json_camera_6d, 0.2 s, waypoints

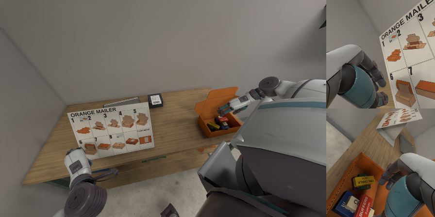R 436 32 734, -3 52 85, -99 8 -8, 75, tips 21 10 153, 30 106 155, 6 105 155. L -385 237 530, -45 27 85, 58 81 5, 13, tips 21 -42 153, 30 -75 154, 6 -75 154. Base. Head -42 45. Camera 1524, 0 -71 -71
{"right": {"position": [0.436, 0.032, 0.734], "rotation": [0.115, 0.851, -0.513, -0.993, 0.085, -0.082], "gripper": 0.075, "thumb": [0.021, 0.010, 0.153], "index": [0.030, 0.106, 0.155], "middle": [0.006, 0.105, 0.155]}, "left": {"position": [-0.385, 0.237, 0.530], "rotation": [0.676, -0.517, 0.526, 0.580, 0.813, 0.054], "gripper": 0.013, "thumb": [0.021, -0.042, 0.153], "index": [0.030, -0.075, 0.154], "middle": [0.006, -0.075, 0.154]}, "base": [0.000, 0.000, 0.000], "head": [-0.732, 0.784]}

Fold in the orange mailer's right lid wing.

{"right": {"position": [0.425, 0.031, 0.735], "rotation": [0.124, 0.851, -0.511, -0.992, 0.091, -0.089], "gripper": 0.076, "thumb": [0.021, 0.010, 0.153], "index": [0.030, 0.106, 0.155], "middle": [0.006, 0.105, 0.155]}, "left": {"position": [-0.385, 0.237, 0.529], "rotation": [0.676, -0.517, 0.525, 0.580, 0.813, 0.054], "gripper": 0.013, "thumb": [0.021, -0.041, 0.154], "index": [0.030, -0.075, 0.154], "middle": [0.006, -0.075, 0.155]}, "base": [-0.003, -0.005, -0.006], "head": [-0.730, 0.784]}
